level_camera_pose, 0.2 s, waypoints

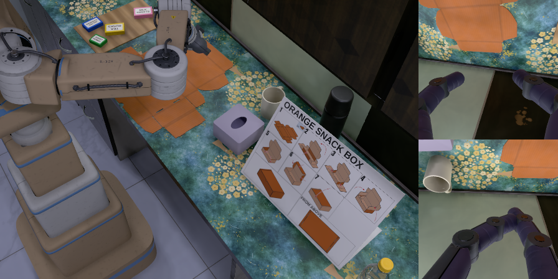R -4 900 1004, 38 81 44, -67 -9 74, 0, tips 0 23 138, 0 31 157. L -258 893 1324, 51 86 0, -48 29 83, 53, tips 0 35 146, 0 -34 146. Base. Camera 2006, 0 80 60, 100 0 0
R499725501538581544433491574000t500500500i500500500 L436723581551586500452529583053t500500500i500500500 B500500500

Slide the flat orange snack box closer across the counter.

R499726501538581544433491574000t500507493i500486499 L436724581551586500452529583053i500499500 B500499500
